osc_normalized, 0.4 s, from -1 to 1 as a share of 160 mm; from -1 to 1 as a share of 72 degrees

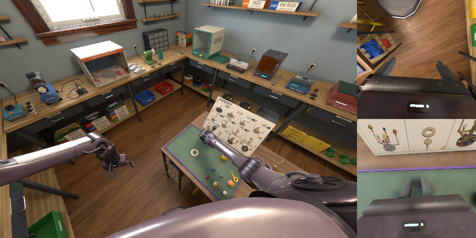R 561 -388 26, 27 -41 -87, -84 -55 0, 24. L 458 234 139, 0 0 -100, 0 100 0, 110. Base. Camera 133 -20 854, 64 -17 -75, -26 -97 0

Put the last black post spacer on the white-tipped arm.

[-0.035, -0.039, 0.184, -0.001, 0.001, -0.021, 1.00, 0.000, 0.000, 0.000, 0.000, 0.000, 0.000, -1.00, 0.000, 0.000, 0.000]
